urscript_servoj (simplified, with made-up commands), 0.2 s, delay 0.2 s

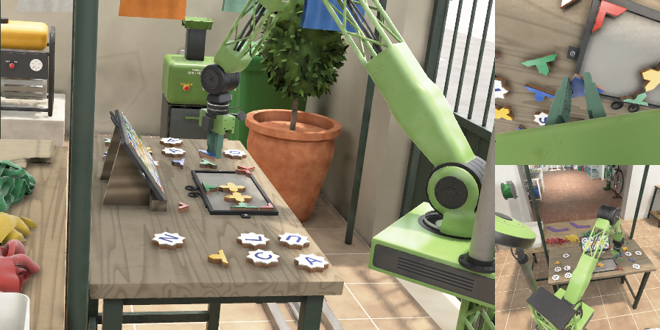R joints 1 38 112 0 30 106, 796 -14 51, 0 0 -100, -96 29 0, 21. Torso joints 617. Base. Camera -397 1800 699, 49 -82 -29, -84 -53 9
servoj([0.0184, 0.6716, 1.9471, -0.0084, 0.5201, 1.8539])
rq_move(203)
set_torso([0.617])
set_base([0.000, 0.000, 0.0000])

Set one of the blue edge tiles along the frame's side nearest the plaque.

servoj([-0.0789, 0.6465, 2.0209, 0.0047, 0.4741, 2.3664])
rq_move(232)
